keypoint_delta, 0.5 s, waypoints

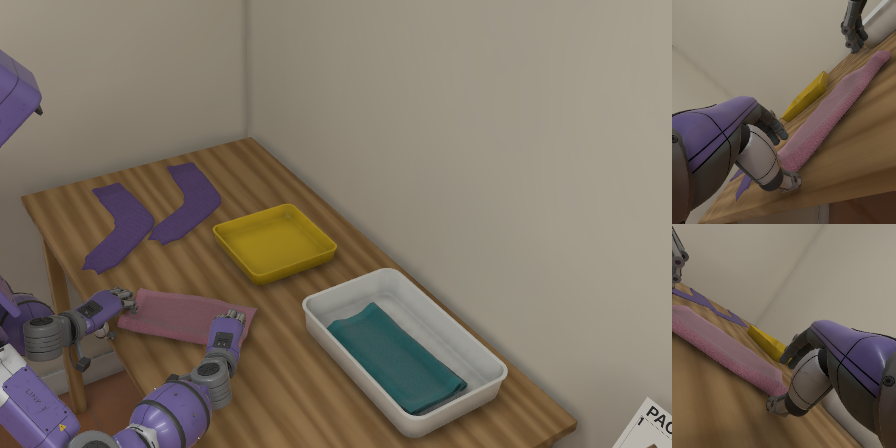R -169 1180 1275, 5 76 65, 6 -65 75, 51, tips 15 14 124, 21 80 125, 4 80 125, -13 80 122. L -396 1180 1322, 17 80 57, -53 56 -64, 50, tips 15 -14 125, 21 -79 125, 4 -80 125, -12 -80 122. Base. Camera 2022, 3 57 82, 100 -5 0

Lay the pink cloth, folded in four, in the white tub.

R488456511491519443510541467t500500500i500501500m500501500r500501500 L511458515483515455508535461t500501500i500499500m500499500r500499500 B500500500
